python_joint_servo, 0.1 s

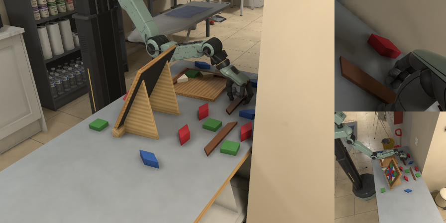R joints 10 32 75 7 -71 -12, 779 -81 19, 0 0 -100, 100 2 0, 44, tips 20 25 148, 31 88 150, 8 88 150, -13 48 80. Torso joints 614. Base. Camera 1323 -1398 755, -51 71 -49, 83 56 -5
arm.servo_j([0.177, 0.562, 1.305, 0.125, -1.232, -0.202])
arm.gripper.move(0.044)
arm.move_thumb(0.020, 0.025, 0.148)
arm.move_index(0.031, 0.088, 0.150)
arm.move_middle(0.008, 0.088, 0.150)
arm.move_ring(-0.013, 0.048, 0.080)
torso.move(0.614)
base.move(0.000, 0.000, 0.000)

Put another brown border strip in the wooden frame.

arm.servo_j([0.176, 0.562, 1.303, 0.124, -1.231, -0.202])
arm.gripper.move(0.038)
arm.move_thumb(0.020, 0.028, 0.148)
arm.move_index(0.031, 0.084, 0.150)
arm.move_middle(0.008, 0.084, 0.150)
arm.move_ring(-0.013, 0.049, 0.080)
